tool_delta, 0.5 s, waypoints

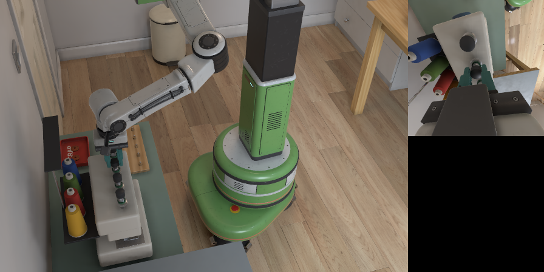R -271 1117 1070, 0 100 0, 98 0 20, 25. Base. Camera 2128, 0 69 73, 100 0 0

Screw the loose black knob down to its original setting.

R499500501500500501510 B500500500
